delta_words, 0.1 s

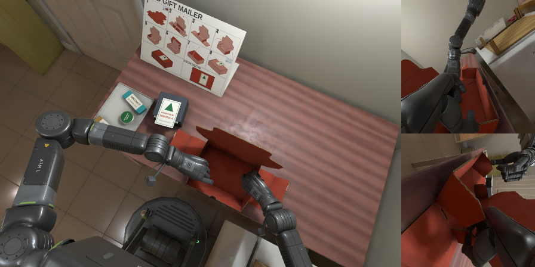R 218 942 112, 30 72 62, -90 0 44, 0, tips 17 37 106, 19 51 107, 7 45 63, -10 43 56, -22 41 51. L 10 895 96, 30 95 -12, -86 32 39, 26, tips 17 -19 106, 16 -75 107, 6 -43 74, -10 -40 66, -22 -39 60. Base. Camera 1870, 1 96 29, 100 -1 0

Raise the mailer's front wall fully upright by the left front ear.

R right 1 down 10 away 1 tipnear 1 open 1t504523484i505479482m500500500r500500500l501500500 L right 11 down 6 away 23 tipaway 0 open 1t499500500i500500500m500500500r499500500l500500501 B500500500
